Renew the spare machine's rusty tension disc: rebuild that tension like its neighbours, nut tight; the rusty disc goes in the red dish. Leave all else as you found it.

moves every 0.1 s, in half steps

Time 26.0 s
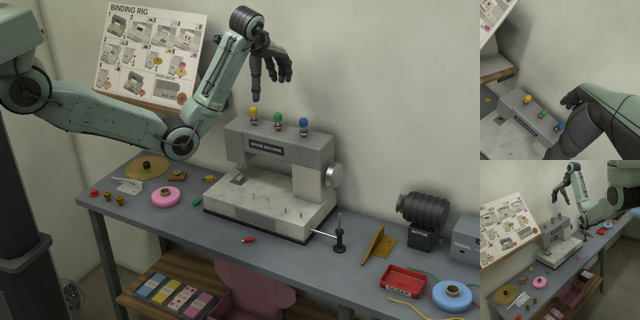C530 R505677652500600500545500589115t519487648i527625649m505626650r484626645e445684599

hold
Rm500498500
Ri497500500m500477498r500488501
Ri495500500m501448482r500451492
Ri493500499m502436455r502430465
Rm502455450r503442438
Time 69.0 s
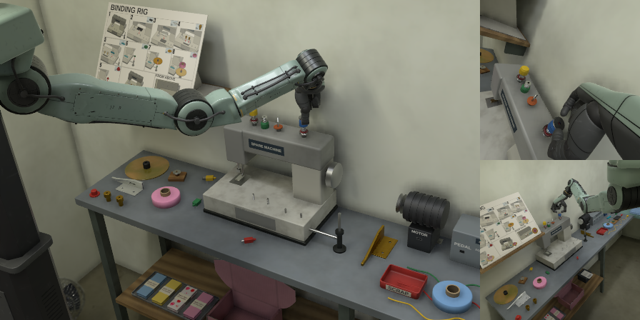C530 R532710663500600504505496600017t522531629i523582631m508553586r487549577e456666599

hold
hold
R500496500r500500501
R497490502
R478482514m500500501
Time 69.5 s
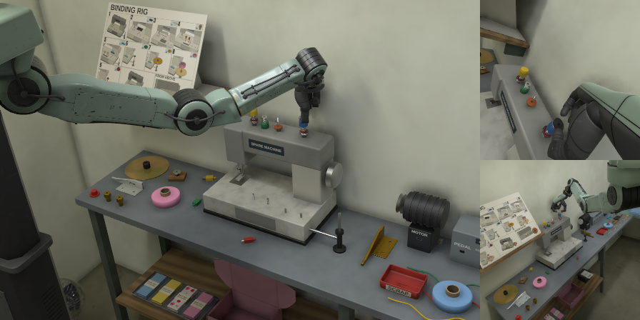C530 R531708663500600504505496600017t522531629i523582631m508552589r487549580e456666599

R455480527
R437492540
R431508547
R437534543
R453554531
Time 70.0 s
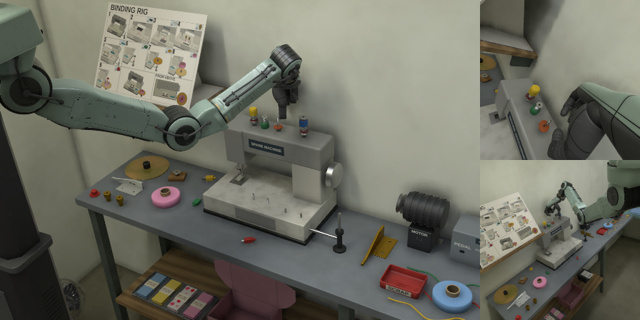C530 R515711674501600504505496600017t522531629i523582631m508552590r487549580e446680603

R476560515
R492552503
R500534500
R500524500
R500516500
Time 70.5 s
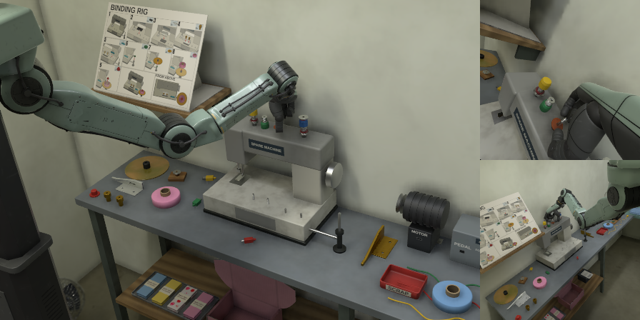C530 R513722675500600504505496600017t522531629i523582631m508552590r487549580e442685603

R500512500
hold
hold
Rt500502500i500498499
Rt500505500i501494500
hold
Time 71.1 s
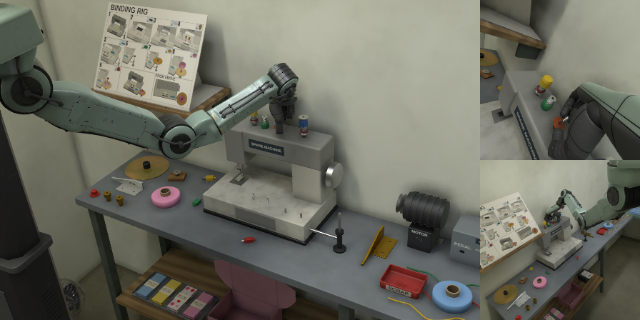C530 R513723676500600504505496600014t522532629i523579631m508552590r487549580e442685603

Ri501495500
R500500500t500498500i500494500
Rt500500499i500497499m500500499
Rt501502498i501497498m500500497r500500497
Rm500499496r500500496
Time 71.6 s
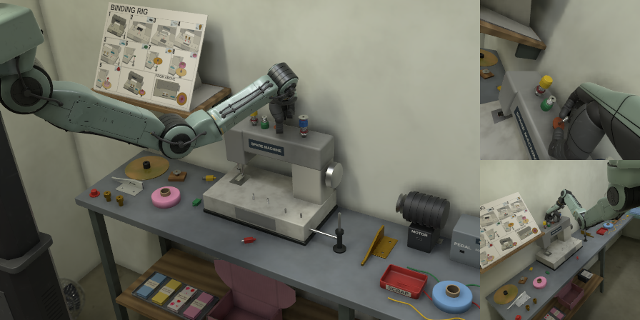C530 R513723676500600504505496600011t522533629i524575631m508552589r487549579e442685603

Rt500505498i500496498m500500496
Ri501494498m500500496r500500497
Rt500505499m500500496r500500497
R500500500
R500492500t500506498i501492497m500500496r500501497
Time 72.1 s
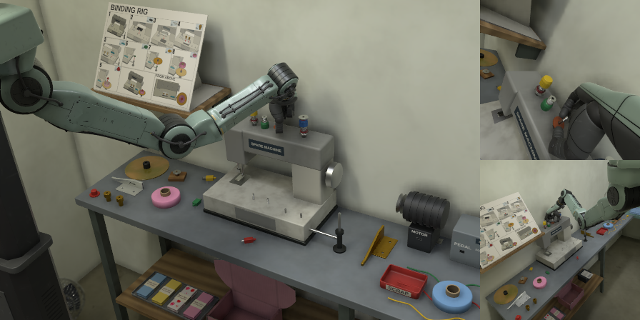C530 R513723675500600504505496600010t523534629i524576631m508552582r487549573e442685603

R500480500
R500462500t500508496i501491496m500500497r500501497
R500448500m500501497r500501497
R500442500
R496442498m500501498r500501498
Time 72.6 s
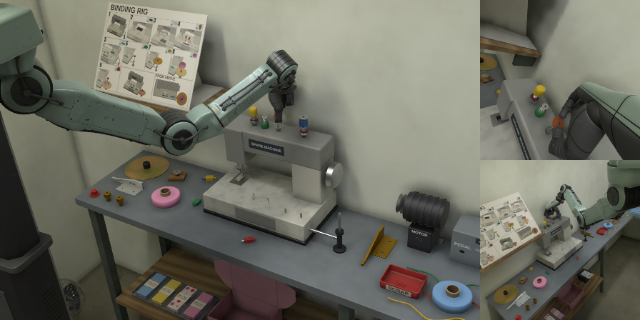C530 R513712675500600504505496600010t523534629i523575631m508553577r487551569e444682604

R482448481500508500500
R464456464500514500500
R451464459501518502500
R445466461500520503500
R453476469498516501500
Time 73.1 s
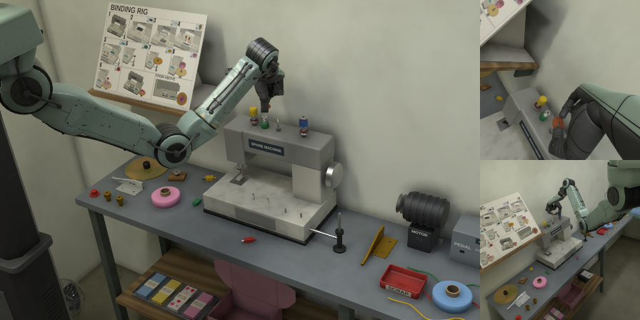C530 R503700667501600505518495598011t523535629i523575631m508553576r487551568e438691600

R469486480498508501500
R486494490
hold
hold
hold
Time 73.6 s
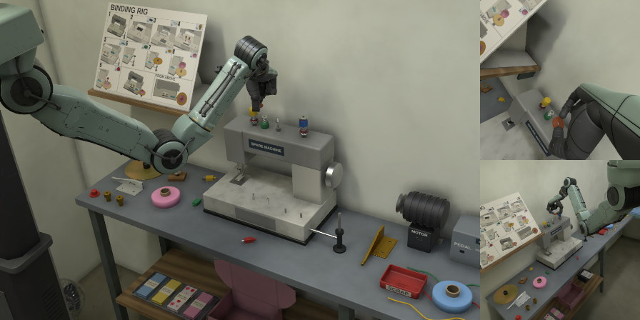C530 R499698664501600505522495597011t523535629i523575631m508553576r487551568e436694599

R497500500
B500500497
B500500491
B500500483
B500500475
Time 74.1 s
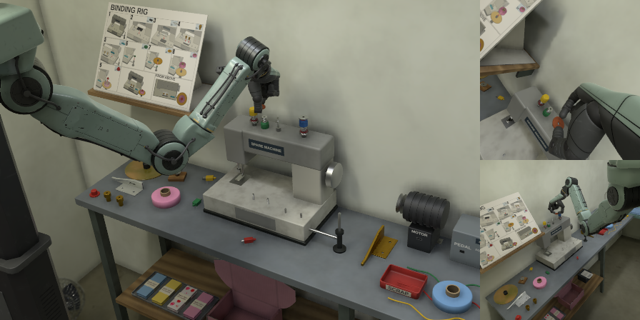C530 R502698661501600504525496597011t523535629i523575631m508553576r487551568e437694597

R503500498500502500500 B500500468
B500500461
B500500455
B500500449
R500500497 B500500444
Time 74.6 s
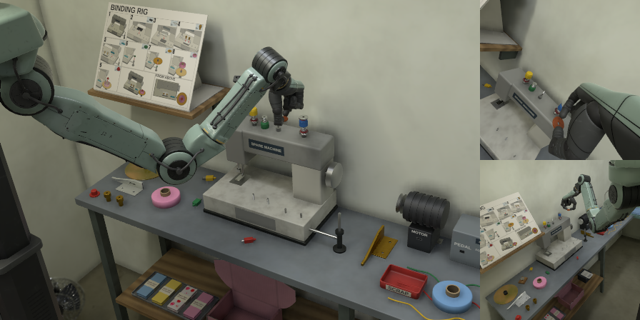C530 R518698636502600504540496591011t523535629i523575631m508553576r487551568e444694585

B500500441
B500500438
B500500436
B500500435
B500500435
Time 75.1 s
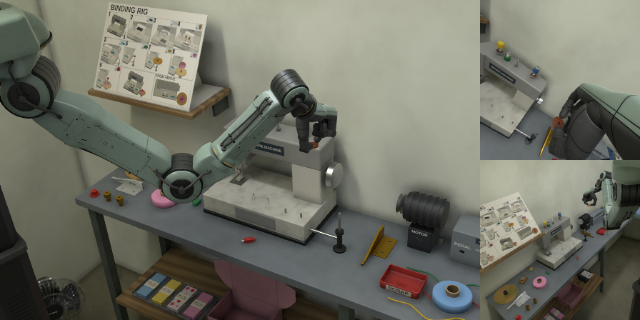C530 R535698595503600503561496579011t523535629i523575631m508553576r487551568e451694563

B500500436
B500500438
B500500440
B500500444
B500500449
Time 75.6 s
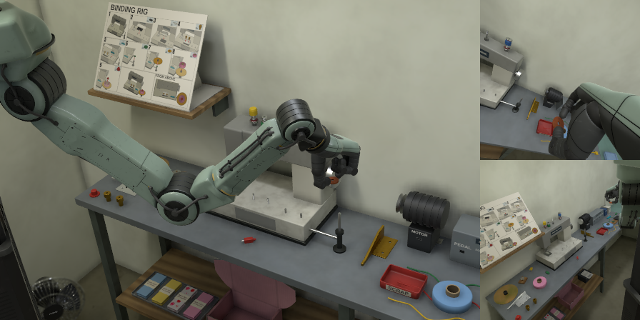C530 R542698553503600503578496562011t523535629i523575631m508553576r487551568e452694541

Rt499507497m500501499 B500500454
B500500460
R500500502 B500500467
B500500475
B500500483
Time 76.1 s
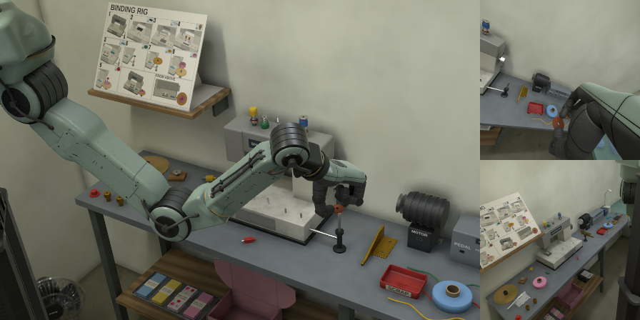C530 R541698527504600502586495550011t522535629i523575631m508554575r487551568e450694528

R501498504 B500500490
B502500495
R500500502 B510500494
B523500487
B536499480
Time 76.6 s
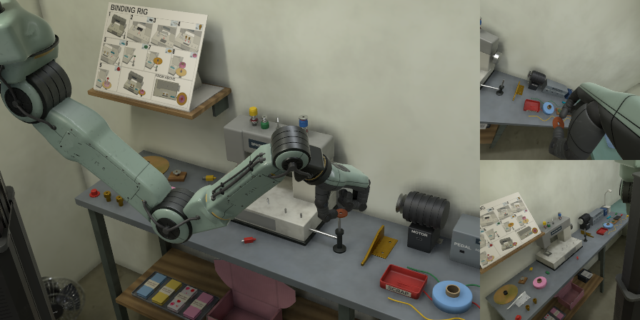C530 R543697522505600502588495547011t522535629i523575631m508554575r487551568e454694526

B545499474
B550499472
B550499472
B547499473
B540499477
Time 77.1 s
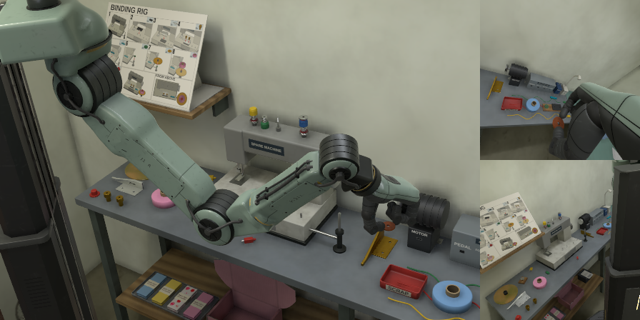C530 R567698508504600502593496538011t522535629i523575631m508554575r487551568e477694523

B529499483
B516500491
hold
hold
hold
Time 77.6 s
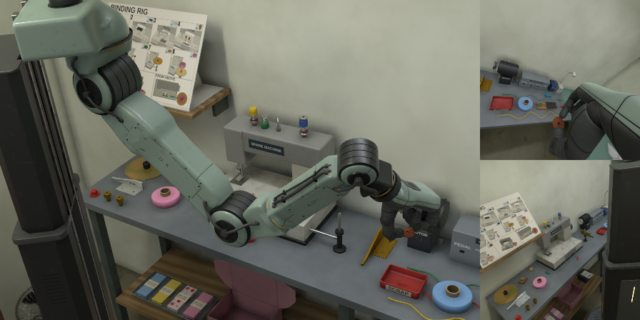C530 R573698504504600502594496535011t522535629i523575631m508554575r487551568e484694521

hold
hold
hold
hold
hold
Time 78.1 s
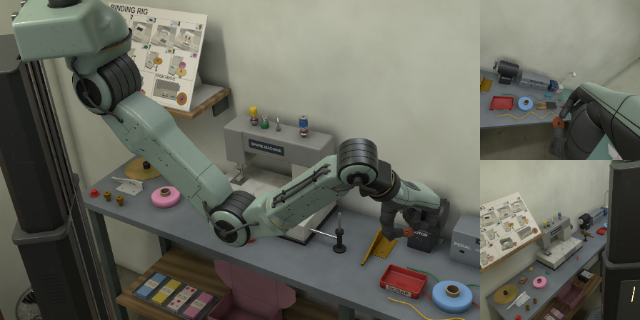C530 R573698504504600501594496535011t522535629i523575631m508554575r487551568e484694521

R502510508
R509526520
R513548536
R516562547
R518572557498504498500
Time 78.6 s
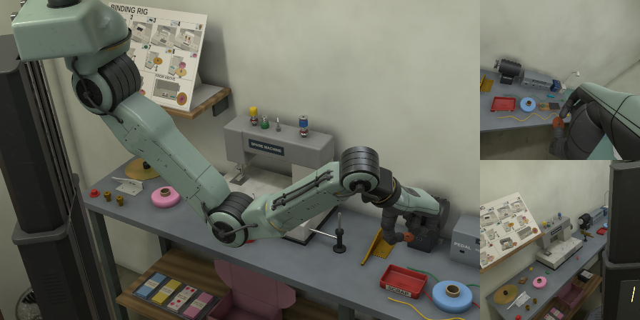C530 R576708511504600502594496535011t522535629i523575631m508554575r487551568e482698526

R520576561498510494500
R518580563496514492500
R518578561496514492500
R518578561496514492500
R516578563496516492500
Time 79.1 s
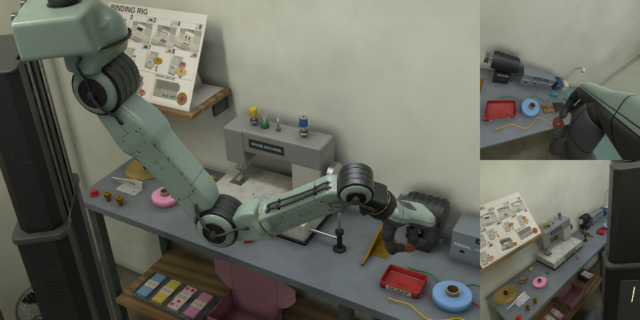C530 R581730528509600498597492524011t522535629i523575631m508554575r487551568e473709540

R516578565496516490500
R516578565496516490500
R516578565496516492500
R516578563496514492500
R516580563496514492500
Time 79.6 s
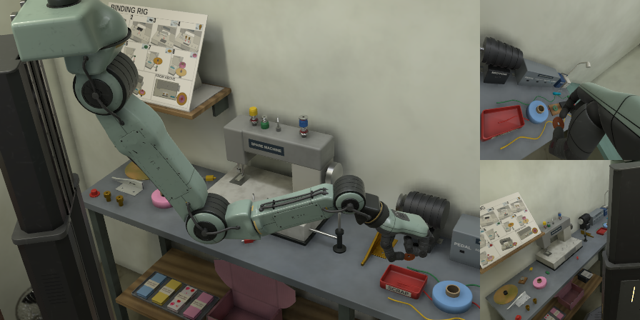C530 R586751545515599492599486510011t522535629i523575631m508554575r487551568e465715552

R516580563496516492500
R518578563496512492500
R518578561498508494500
R518574557498504496500
R518568551
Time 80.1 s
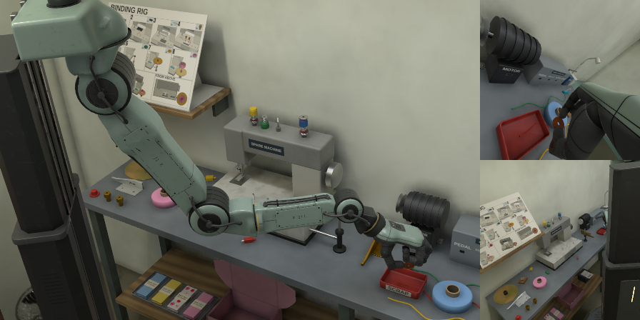C530 R591774562518597487598482501011t522535629i523575631m508554575r487551568e466715560

R513552538
R509532524
R504512510
R500502502
hold
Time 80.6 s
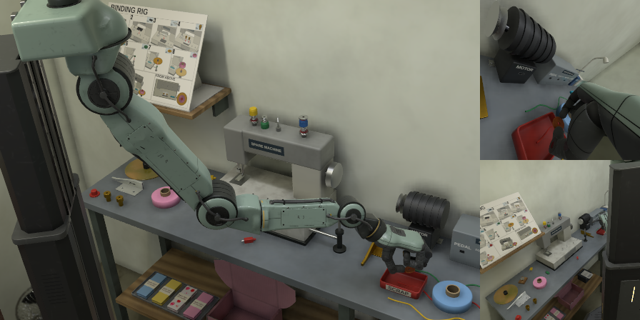C530 R593782568519597487598481501011t522535629i523575631m508554575r487551568e469713562

hold
R502522500506500500500
R502542500510500500500
R500542500
R500534500
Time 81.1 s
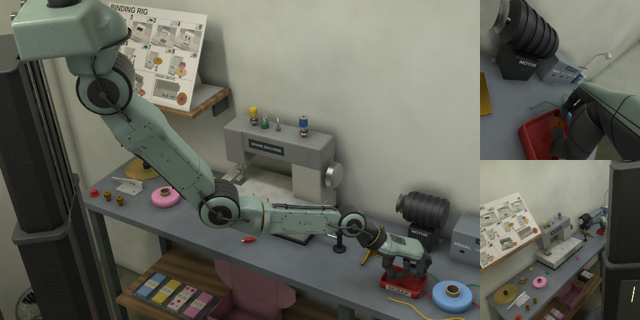C530 R594788568519598491598481500011t522535629i523575631m508554575r487551568e471712561

R498528500
R500520500t500506497i501493497
R500510500t500502499i501498499
Rt500499500i500501500
hold
